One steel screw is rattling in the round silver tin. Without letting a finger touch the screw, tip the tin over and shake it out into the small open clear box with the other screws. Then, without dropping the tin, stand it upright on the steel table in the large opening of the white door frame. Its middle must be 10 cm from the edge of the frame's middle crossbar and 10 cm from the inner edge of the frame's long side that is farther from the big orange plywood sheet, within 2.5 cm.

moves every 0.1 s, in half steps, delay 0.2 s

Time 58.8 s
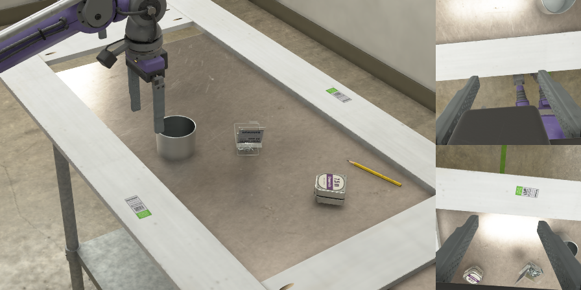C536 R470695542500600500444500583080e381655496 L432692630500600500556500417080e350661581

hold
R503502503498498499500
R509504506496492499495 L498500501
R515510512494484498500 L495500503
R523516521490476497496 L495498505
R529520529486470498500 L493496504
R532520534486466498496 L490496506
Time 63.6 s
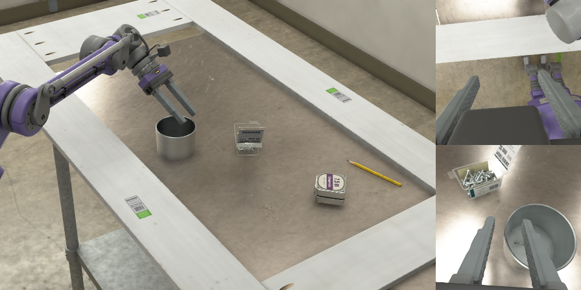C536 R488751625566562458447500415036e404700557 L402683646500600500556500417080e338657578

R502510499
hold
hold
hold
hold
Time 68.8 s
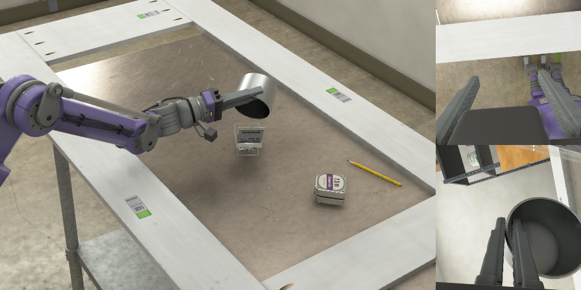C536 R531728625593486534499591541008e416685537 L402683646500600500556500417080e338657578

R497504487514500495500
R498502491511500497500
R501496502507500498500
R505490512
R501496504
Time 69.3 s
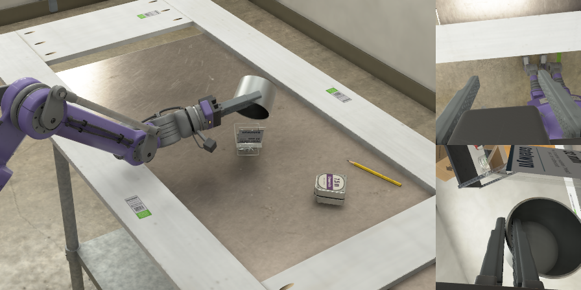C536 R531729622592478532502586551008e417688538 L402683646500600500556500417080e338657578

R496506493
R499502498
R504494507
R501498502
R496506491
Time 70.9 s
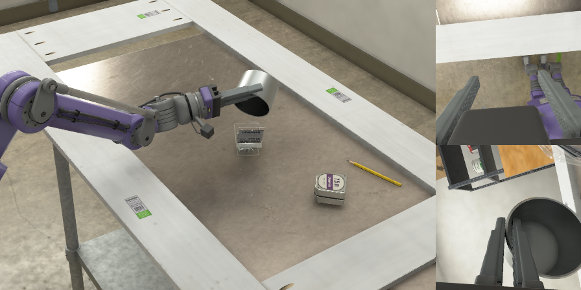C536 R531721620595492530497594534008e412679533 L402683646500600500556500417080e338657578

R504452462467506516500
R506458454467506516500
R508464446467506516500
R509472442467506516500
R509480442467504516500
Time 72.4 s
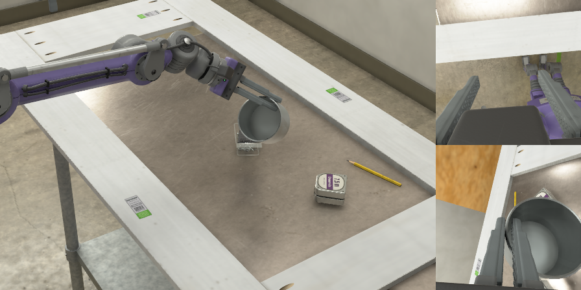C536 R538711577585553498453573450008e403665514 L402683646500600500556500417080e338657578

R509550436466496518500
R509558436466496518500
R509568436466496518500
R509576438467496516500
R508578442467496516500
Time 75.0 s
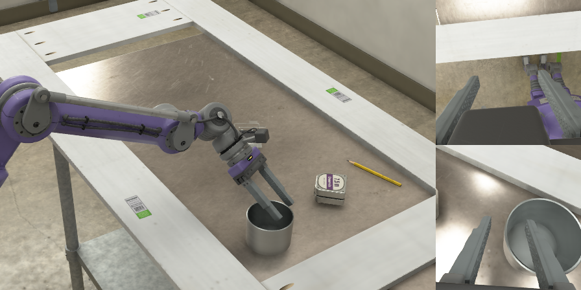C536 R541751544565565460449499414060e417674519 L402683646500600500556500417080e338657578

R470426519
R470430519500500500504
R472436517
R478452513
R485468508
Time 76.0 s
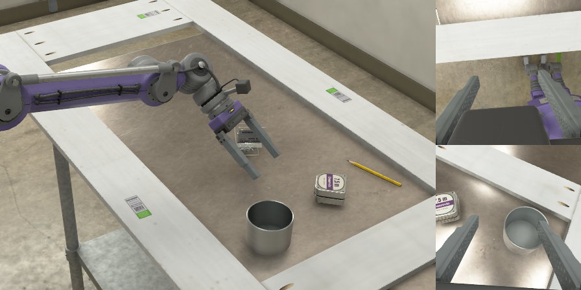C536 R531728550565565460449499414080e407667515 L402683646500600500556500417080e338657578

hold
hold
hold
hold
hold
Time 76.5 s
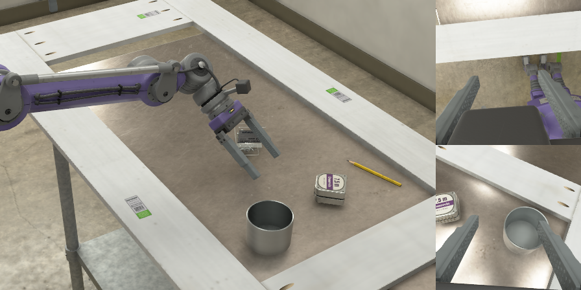C536 R531728550565565460449499414080e407667515 L402683646500600500556500417080e338657578

hold
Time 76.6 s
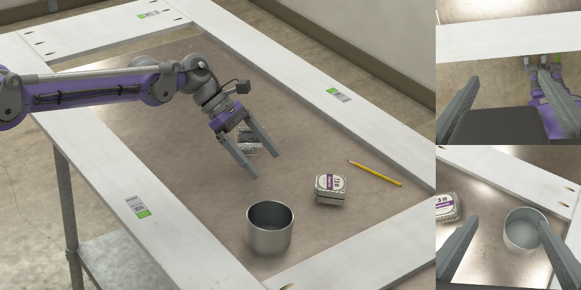C536 R531728550565565460449499414080e407667515 L402683646500600500556500417080e338657578

hold
hold
hold
hold
hold
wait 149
done
